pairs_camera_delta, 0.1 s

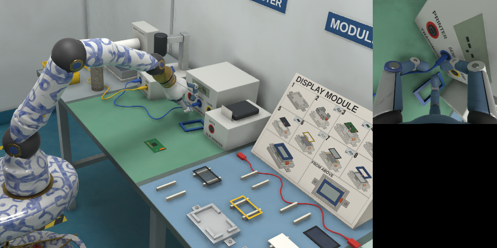R 13 -74 1654, 48 50 72, 83 2 -56, 24, tips 0 -20 133, 17 10 133, -17 10 132. Base. Camera 847, 6 -85 -52

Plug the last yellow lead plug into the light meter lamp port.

position x=-15 y=-18 z=-18 rotation rx=-1.1 ry=-4.0 rz=-0.8 thumb thumb_x=+0 thumb_y=+0 thumb_z=+1 index index_x=+0 index_y=+0 index_z=+0 middle middle_x=+0 middle_y=+0 middle_z=+0 | base forward=+0 left=+0 turn_left=+0.0
